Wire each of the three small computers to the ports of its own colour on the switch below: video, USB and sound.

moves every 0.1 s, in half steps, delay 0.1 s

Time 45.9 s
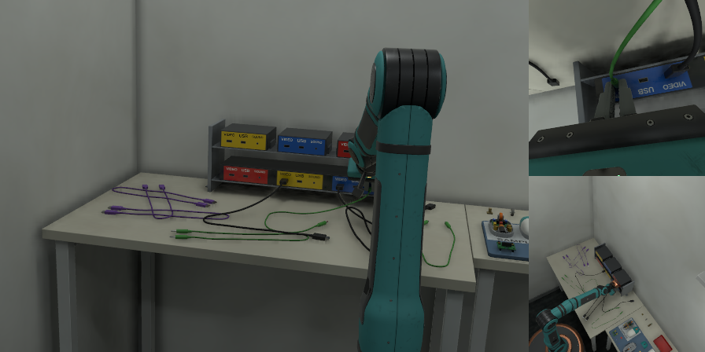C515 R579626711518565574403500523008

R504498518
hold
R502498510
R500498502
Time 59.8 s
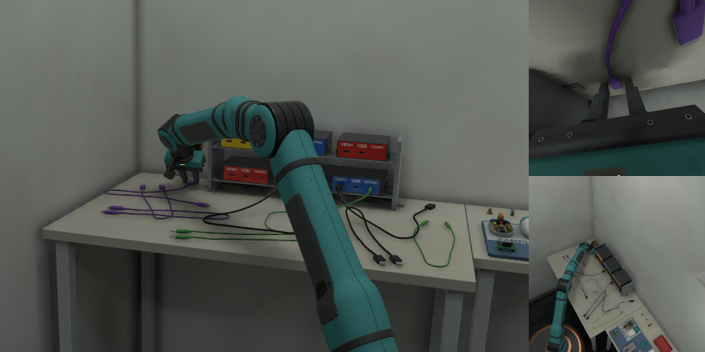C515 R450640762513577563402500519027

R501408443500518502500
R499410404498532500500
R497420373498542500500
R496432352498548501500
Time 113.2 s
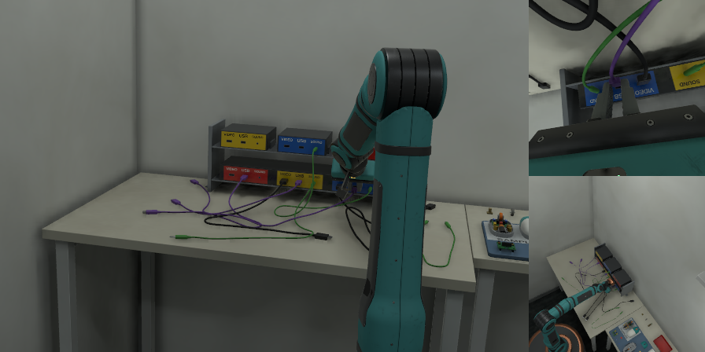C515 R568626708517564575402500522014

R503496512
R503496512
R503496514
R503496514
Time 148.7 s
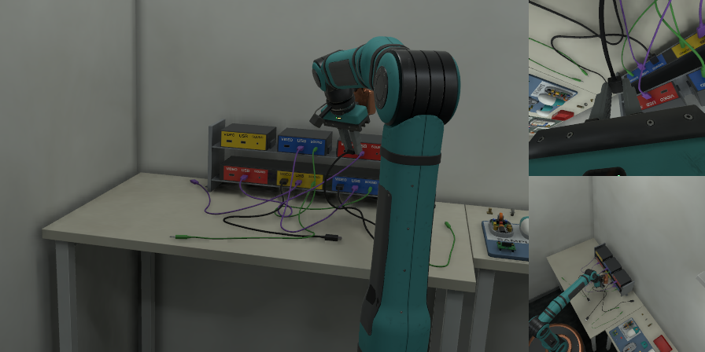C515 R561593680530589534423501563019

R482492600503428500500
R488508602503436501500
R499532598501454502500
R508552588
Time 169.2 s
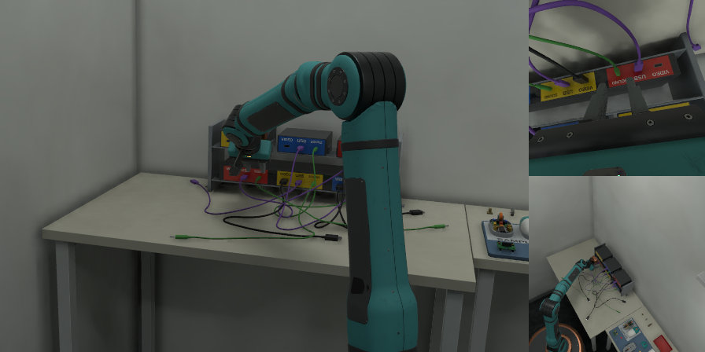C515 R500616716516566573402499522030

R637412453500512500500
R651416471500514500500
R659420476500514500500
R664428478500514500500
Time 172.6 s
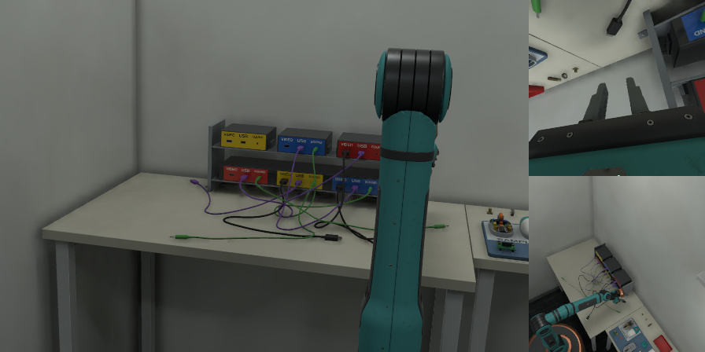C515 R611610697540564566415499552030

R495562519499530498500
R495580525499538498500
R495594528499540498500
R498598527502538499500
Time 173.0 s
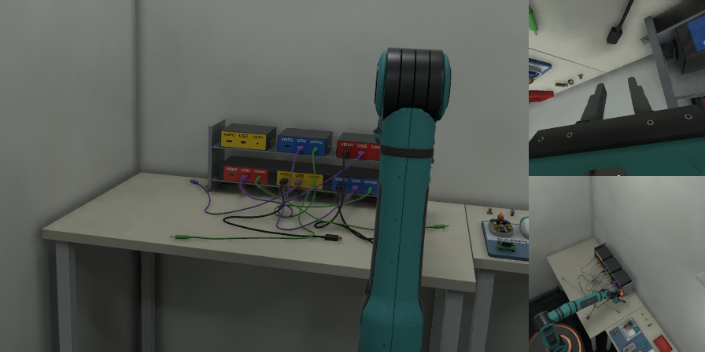C515 R610618699548565560422500562035

R503594521501526499500
R506584514500516500500
R507566510500506500500
R506550505
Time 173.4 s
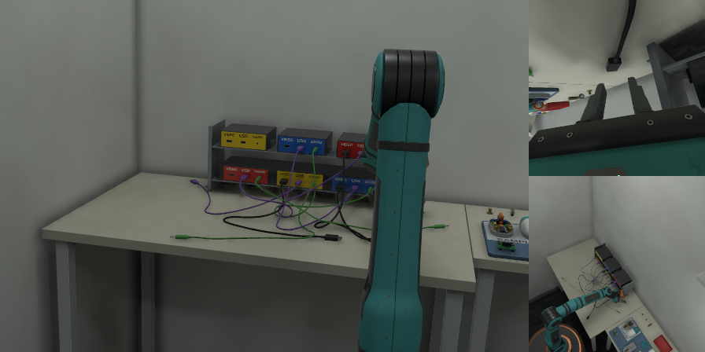C515 R611633703557564551433500574035

R506532502
hold
R501504499
hold
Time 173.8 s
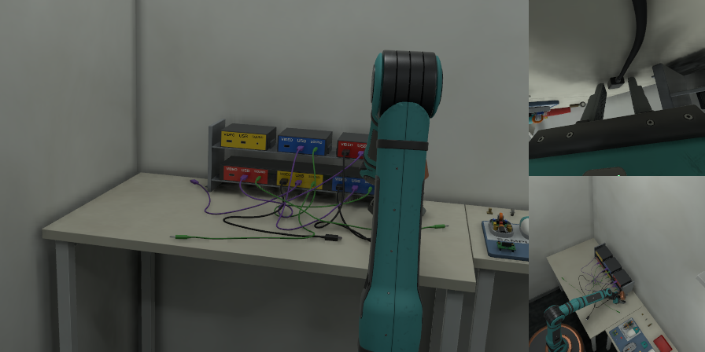C515 R611640704557564551434500575035

R499498499500500500464
hold
hold
R501498499
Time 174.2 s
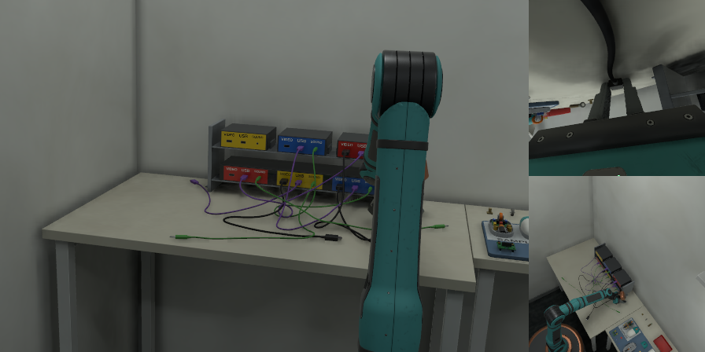C515 R611640704557564551434500575019

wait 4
R501498499
hold
hold
R505480488500496500500
R507458480500492500500
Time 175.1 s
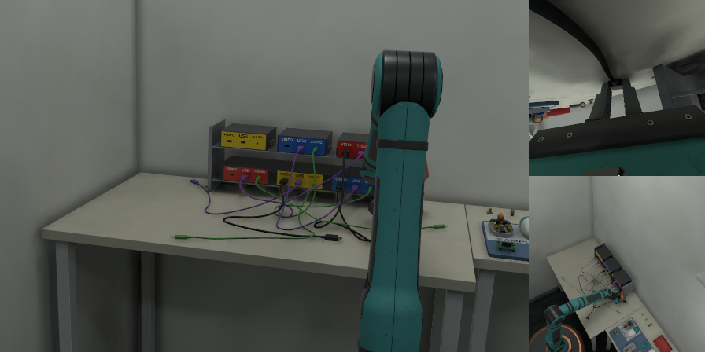C515 R611640704557564551434500575019

R507424466500482500500
R501396457500476500500
R483372454500468500500
R465358453501462501500
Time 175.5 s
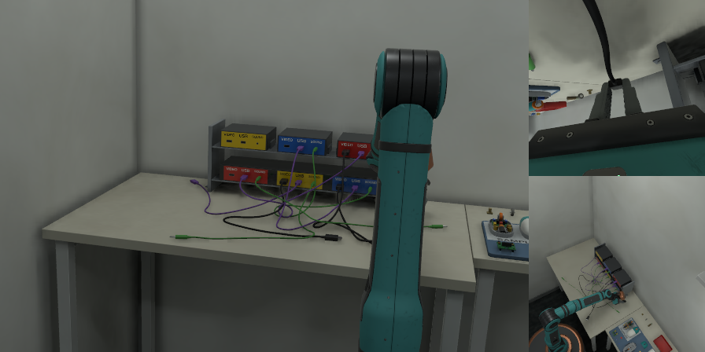C515 R612629699553565555427501569019

R449350452501460501500
R435350455501458502500
R411362466502460499500
R386382478502462499500
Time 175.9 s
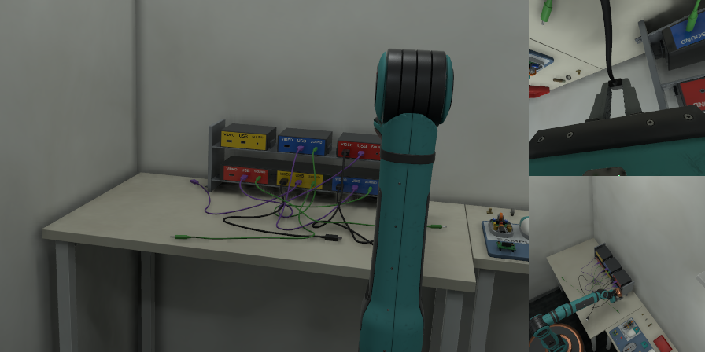C515 R605607692539565565415500552019

R362414496500470500500
R346444511500478500500
R338468521500484500500
R333484527500488500500
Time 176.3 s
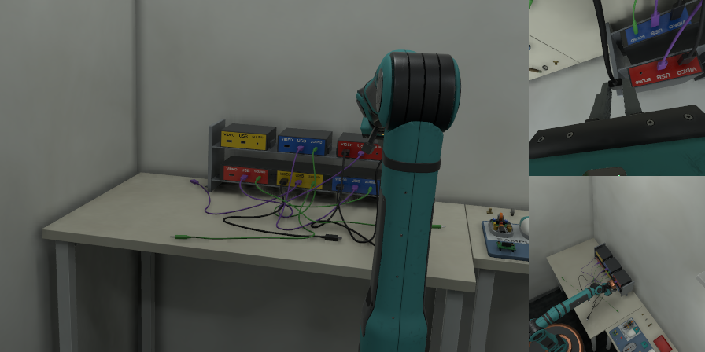C515 R584593692529564571408500538018

R331490531501488502500
R331492533501490502500
R329494533501490502500
R330496534500490500500
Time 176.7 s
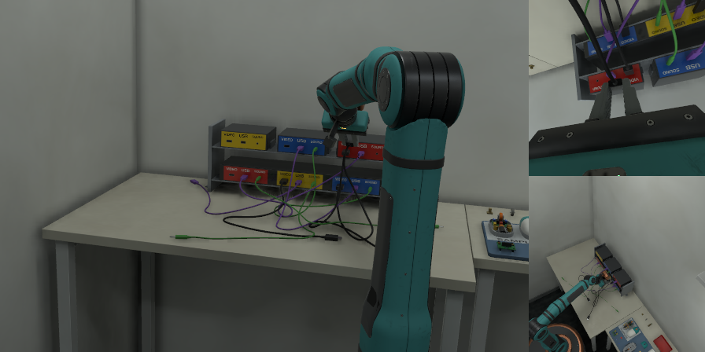C515 R558592697525564572405500533018

R329496533500490500500
R333496535500490500500
R343504540501492502500
R361516552501492502500
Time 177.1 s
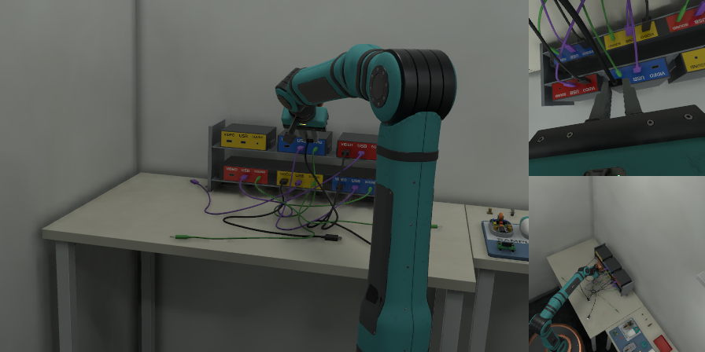C515 R532591702522565573404501528018

R407536562
R453550571502496499500
R488552565
R505544552
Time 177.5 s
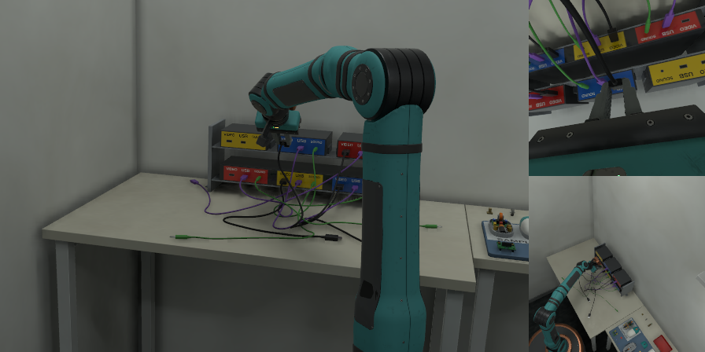C515 R518597712520565574403500525018

R506526531
R506514515
hold
hold
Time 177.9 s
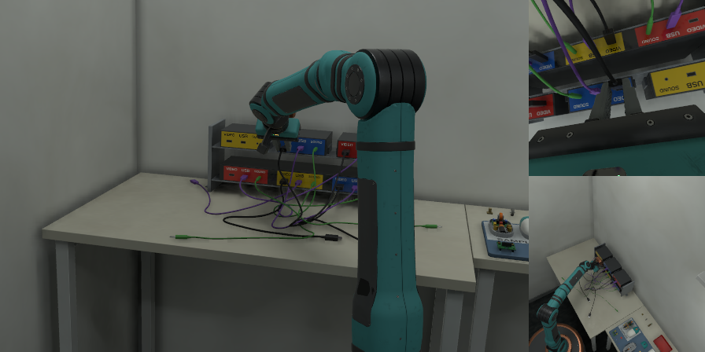C515 R518602717519564574403500525018

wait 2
R503496503
R504494507498498500500
R505494511
R505496511
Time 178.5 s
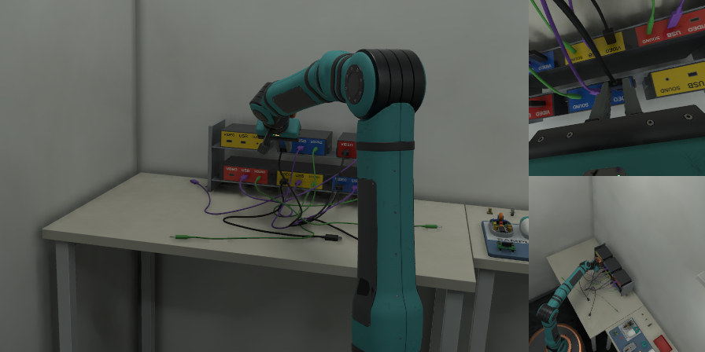C515 R518602718519564574403500525018

R503496512
R503496514
R504496516
R506496515
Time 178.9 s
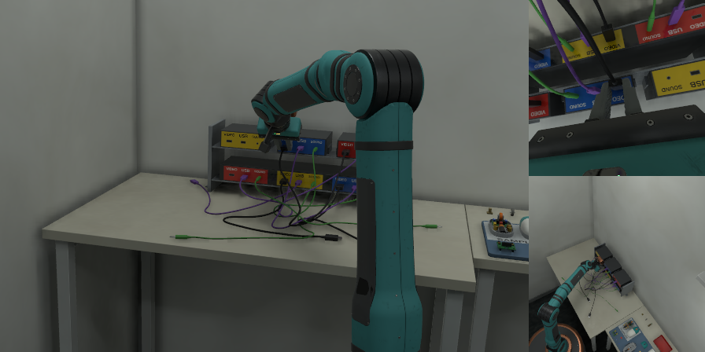C515 R519602720519565574403500524019

R506496517
R507496519
R508498523
R507498521
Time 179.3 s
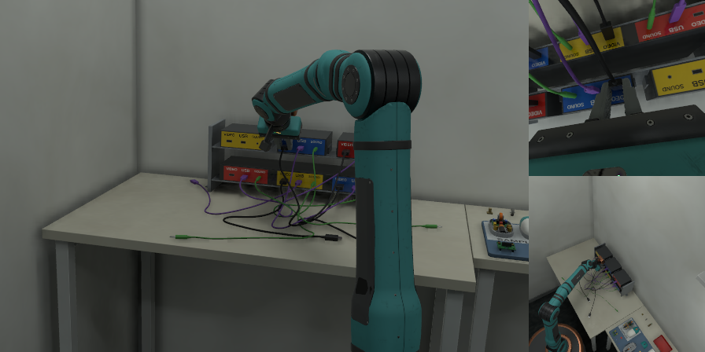C515 R519601722519566573403501524018

hold
hold
R505498511
R503498503
hold
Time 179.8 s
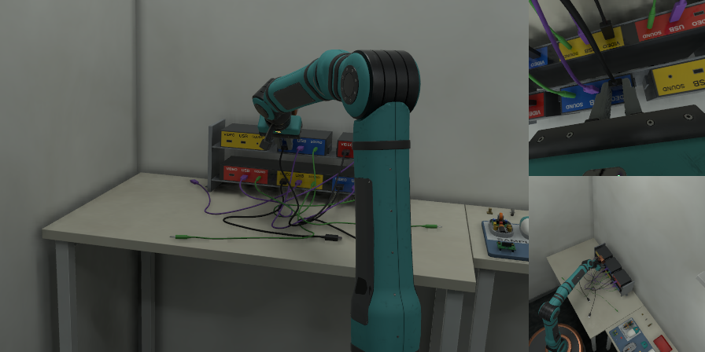C515 R519601722518567572403501524018

R503498503
hold
hold
R501496498500500500500
hold
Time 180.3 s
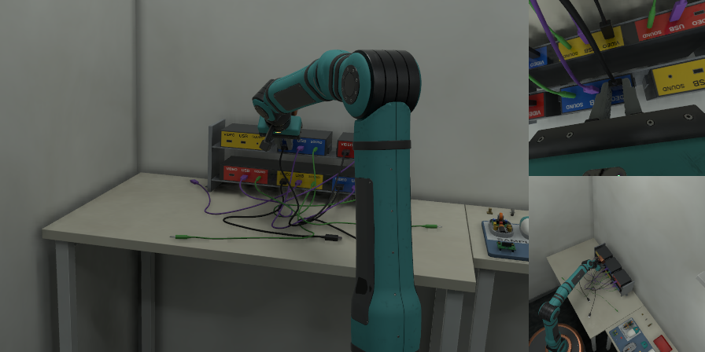C515 R519601722518566573403501524018

hold
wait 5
R501496496500500500510
hold
hold
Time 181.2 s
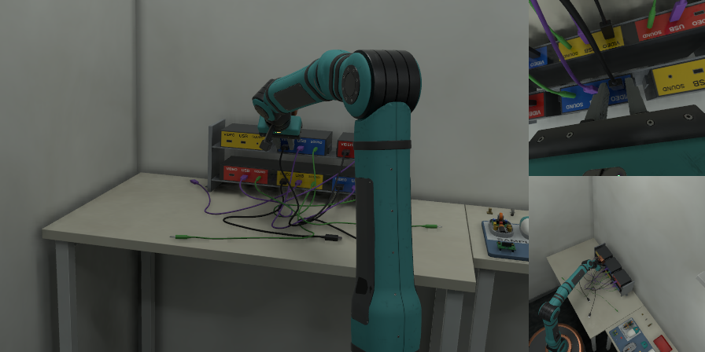C515 R519601722518566573403501524028

hold
R501494496
R499482486504500501500
R494468468
R488456435
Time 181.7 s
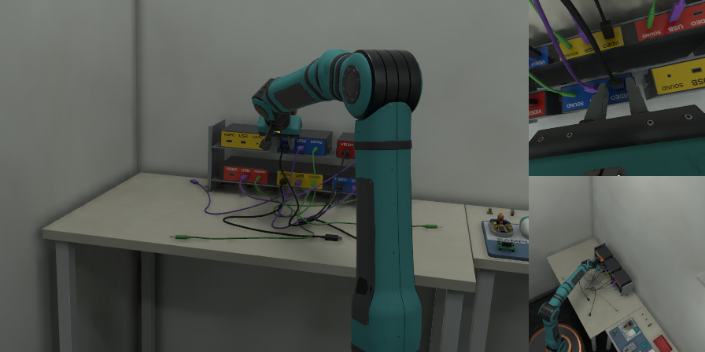C515 R519600721518565573403500524028

R488454402502504500491
R511462376500514500500
R547474367500526500500
R591490374500538500500
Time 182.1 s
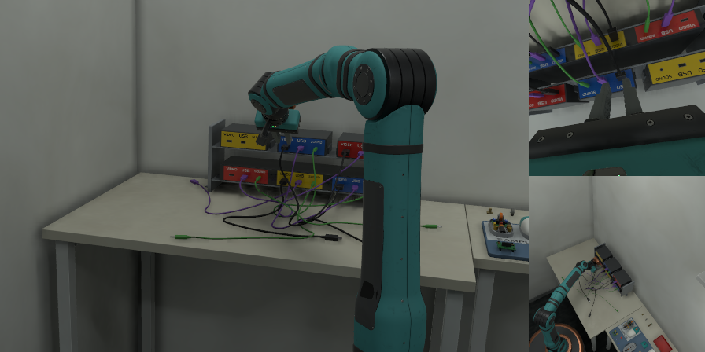C515 R518594707521564574404500527019

R623500389500550500500
R643506400500556500500
R652508403500560500500
R654510403499560498500
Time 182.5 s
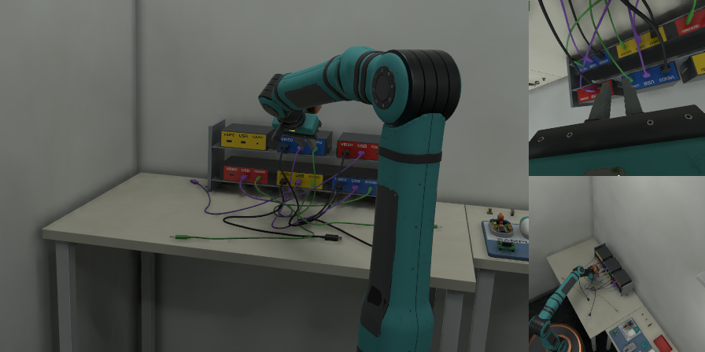C515 R536594690538564566413499550019

R656510402499560498500
R654508402499560498500
R654508402499562498500
R652512405499562499500
